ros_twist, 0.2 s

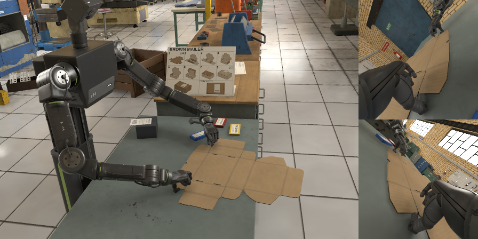R 511 -67 8, 21 30 -93, 54 76 37, 27, tips 13 12 90, 13 68 91, 5 37 63, -8 34 56, -18 33 50. L 509 284 8, 22 -30 -93, -54 76 -37, 27, tips 12 -12 90, 13 -67 92, 5 -37 62, -8 -33 55, -18 -33 50. Base. Camera 1020 -1177 900, -38 82 -43, 92 39 -6

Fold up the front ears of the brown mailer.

right_twist: {linear: {x: 0.003, y: 0.009, z: 0.009}, angular: {x: 0.00, y: 0.00, z: 0.00}}
right_gripper: {position: 0.030}
right_thumb: {thumb_x: 0.002, thumb_y: -0.006, thumb_z: 0.002}
right_index: {index_x: 0.000, index_y: 0.000, index_z: 0.000}
right_middle: {middle_x: 0.000, middle_y: 0.000, middle_z: 0.000}
right_ring: {ring_x: 0.000, ring_y: 0.000, ring_z: 0.000}
right_little: {little_x: 0.000, little_y: 0.000, little_z: 0.000}
left_twist: {linear: {x: 0.005, y: -0.008, z: 0.005}, angular: {x: 0.00, y: 0.00, z: 0.00}}
left_gripper: {position: 0.029}
left_thumb: {thumb_x: 0.000, thumb_y: 0.000, thumb_z: 0.000}
left_index: {index_x: 0.000, index_y: 0.000, index_z: 0.000}
left_middle: {middle_x: 0.000, middle_y: 0.000, middle_z: 0.000}
left_ring: {ring_x: 0.000, ring_y: 0.000, ring_z: 0.000}
left_little: {little_x: 0.000, little_y: 0.000, little_z: 0.000}
cmd_vel: {linear: {x: 0.000, y: 0.000}, angular: {z: 0.00}}
